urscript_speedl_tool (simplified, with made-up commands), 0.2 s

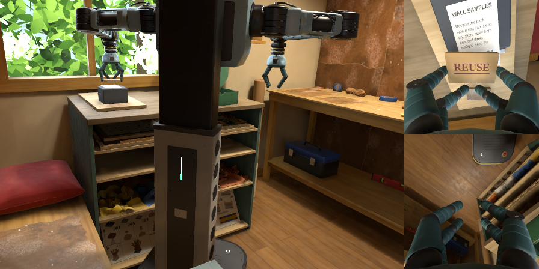R 341 178 1408, 0 100 -1, -95 0 31, 31, tips 19 -23 131, 19 24 132, -19 25 132, -19 -24 131. L -472 206 1620, -1 100 1, -94 -1 -33, 78, tips 19 47 131, 19 -47 131, -19 -12 127, -19 14 127. Base. Camera 1180, 1 29 96, 100 -4 0

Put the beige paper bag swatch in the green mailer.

right: speedl(in_tool([0.000, 0.000, 0.000, 0.00, 0.00, 0.00]), a=5)
right: rq_move(215)
right: set_thumb([0.000, 0.019, -0.005])
right: set_index([0.000, -0.030, -0.007])
right: set_middle([0.000, -0.030, -0.007])
right: set_ring([0.000, 0.030, -0.007])
left: speedl(in_tool([0.147, -0.238, -0.003, 0.02, -0.02, -0.11]), a=5)
left: rq_move(112)
left: set_thumb([0.000, 0.000, 0.000])
left: set_index([0.000, 0.000, 0.000])
left: set_middle([0.000, 0.000, 0.000])
left: set_ring([0.000, 0.000, 0.000])
set_base([0.000, 0.000, 0.00])
